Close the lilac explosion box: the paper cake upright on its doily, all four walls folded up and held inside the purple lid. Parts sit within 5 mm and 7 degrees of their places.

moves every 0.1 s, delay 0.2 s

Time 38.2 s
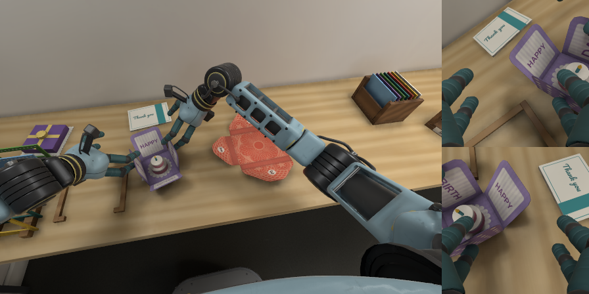C554 R468619350436576500501500600090t519447631i519553631m481553631r481447631e559597302 L432615328514564575588526461090t519553631i519447631m481447631r481553631e376570228 E489554

R523494511 L473491491
R520486508t500501500i500499500m500499500r500501500 L469478498500498500500t500494500i500507500m500506500r500494500
R517479503501501502500t500507501i500489501m500489501r500511501e510499500 L466467504499493499500t500488500i500513500m500512500r500488500
R515477497501502504500t500503500i500497500m500498500r500503500 L465462509499486498500t500488500m500512500r500488500
R514476489501503507500t500509501i500485501m500486501r500515501 L467463510498481497500t500488500i500512500m500512500r500488500
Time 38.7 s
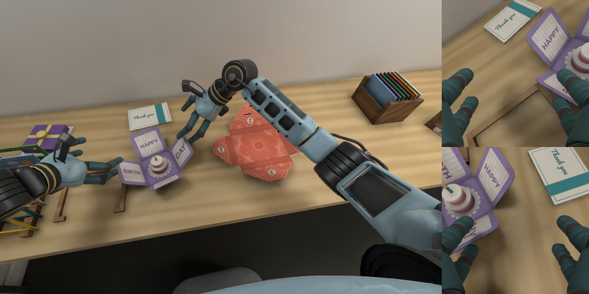C554 R477619355436576500501500600090t519447631i519553631m481552631r481447631e565596302 L421614323514564575588526461088t519552631i519447631m481448631r481553631e374558219 E489554

R512477481500504510500t500499500i500502500m500503500r500497500 L468467511498477496500t500489500i500512500m500512500r500488500
R511481475501505512500 L469475511498476495500t500497500i500504500m500504500r500496500
R509487472501506514500t500496499i500507499r500493499 L469483513498475495500t500494499i500510499m500509499r500491499
R508492470501506514500m500504499 L467491515499476495500t500499500i500502500m500502500r500498500
R508495470501505515500 L466495518499475495500t500495499i500507499m500507499r500493499
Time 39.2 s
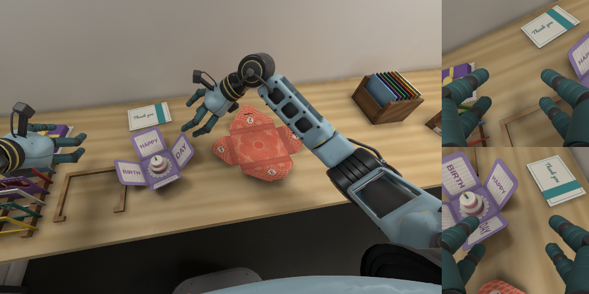C554 R482609351429570504505499600078t519452632i519546632m481547632r481454632e572599298 L407601327500566575596521482054t519535631i519464631m481464631r481536631e374554218 E489554

R508498469501505515500e522521463 L465498520499475495500t500500501i500500501m500501500r500499500
R508500469502505515500e521520459 L465499521499475495500t500496500i500506500m500506500r500494500e502522526
R508502468502505514500e519518457 L464499521499475495500t500500501i500499501m500499501r500501501
R507502469502506514500 L464499520499476495500i500499500m500499500
R507504469502505514500 L464499520499476495500r500502500
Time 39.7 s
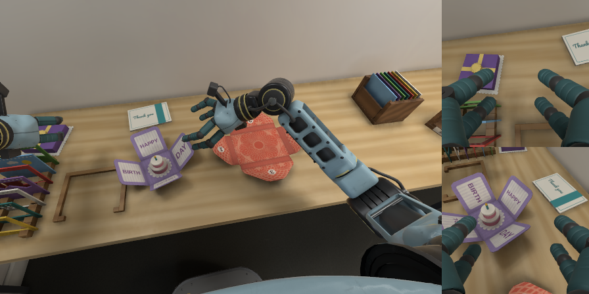C554 R485607340417555512514499599084t519450631i519550631m481550631r481450631e582607285 L393599335480569570598513515047t519532631i519469631m481469631r481531631e374562225 E489554

R507507469502505514500 L465501521499476495500t500501500
R507513471502505513500 L465505521500475495500m500499500
R506519473502505512500 L465510521500475496500
R505522477502504511500 L466516520501476496500
R505522480502504509500 L468520519501478496500
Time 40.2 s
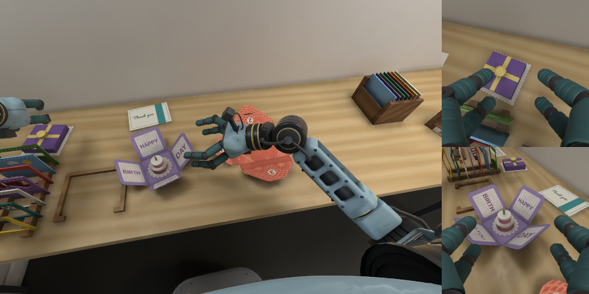C554 R487609328410538520521499598084t519450631i519550631m481550631r481450631e589612267 L378599343465572560589506546047t519532631i519468631m481468631r481532631e376569237 E489554

R505520484502503507500 L473519516501481497500
R504516487501502506500 L479516512501486498500
R503511491501501504500 L488510507501491499500
hold
hold
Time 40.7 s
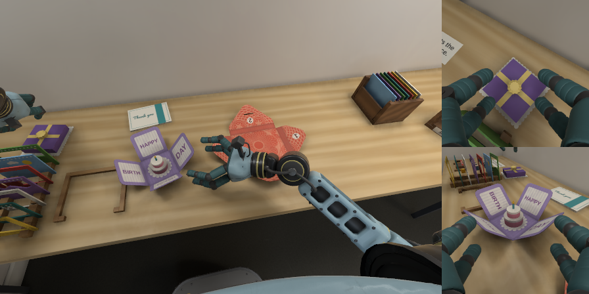C554 R489617321407526526526500596084t519450631i519550631m481550631r481450631e593612252 L365606350454575548572500569048t519532631i519468631m481468631r481532631e381575248 E489554

L500500499
L500499499500500501500
hold
hold
L499507502498500498500
